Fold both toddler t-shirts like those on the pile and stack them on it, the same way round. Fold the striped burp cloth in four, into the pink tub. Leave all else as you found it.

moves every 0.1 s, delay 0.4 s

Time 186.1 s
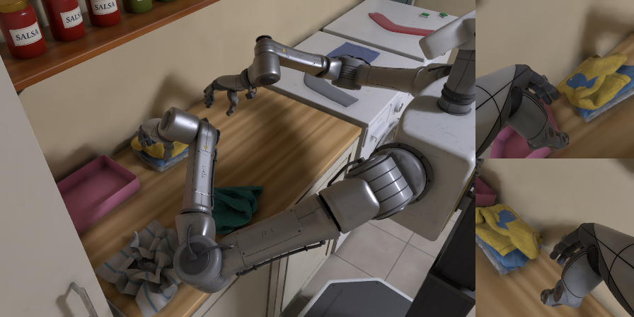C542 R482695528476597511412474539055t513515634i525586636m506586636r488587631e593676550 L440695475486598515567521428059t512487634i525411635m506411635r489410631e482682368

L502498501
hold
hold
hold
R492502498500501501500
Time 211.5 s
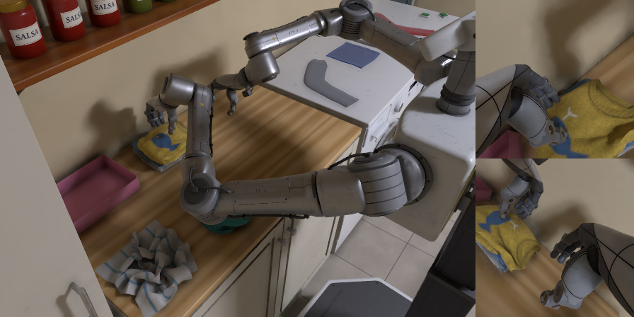C542 R483695528481598509413479544058t512514634i525588635m507588635r488589631e589629554 L439702512497600503569505427044t514479634i525419635m506419635r489418632e481679410

L502512499
L501511499
L501510500
L501509500
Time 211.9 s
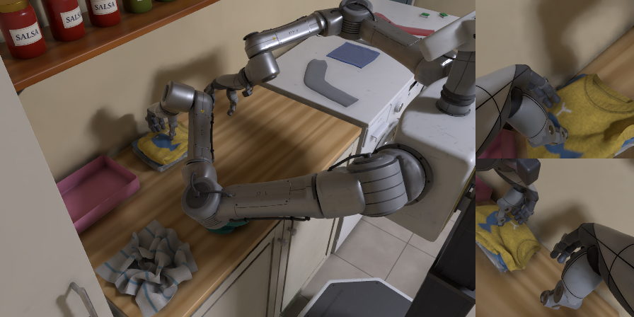C542 R483695528481598509413479544058t512514634i525588635m507588635r488589631e589629554 L439708513497600503568505427044t514480634i525419635m506419635r489418632e482682410

L501507500i500499500
L501505499
L501505499
hold
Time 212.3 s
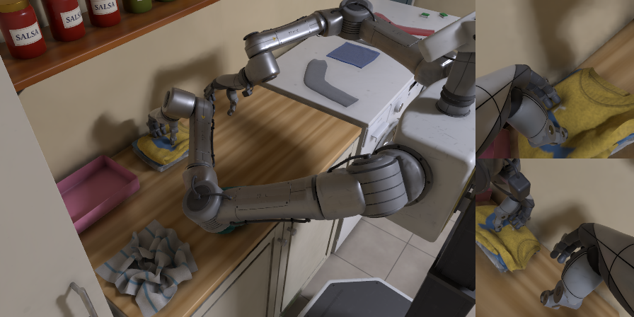C542 R483695528481598510413479544058t512514634i525588635m507588635r488589631e589630554 L439713512497600504569505427044t514480634i525420635m506419635r489418632e483684409

Lm500499501
L501503499i500498501
L501501499m501498501
L501498499
L501493500t500501499
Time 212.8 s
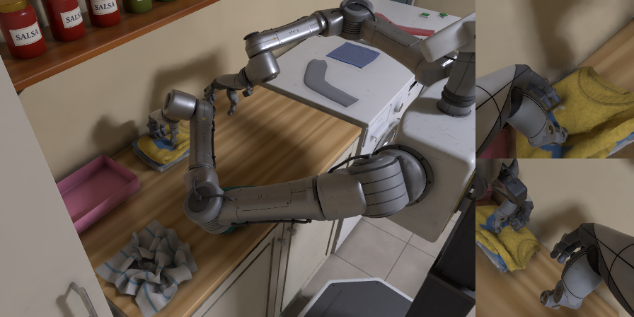C542 R483694528481598510413479544058t512514634i525588635m507588635r488589631e589630554 L439714513496600504568506427043t514479634i525420635m506420635r489418632e483685409

L501488500
L501483499m500499501
L502481499m499500500
L502481500t500500501i500501500
L502481500t500501500i500499499m500500499r500499500
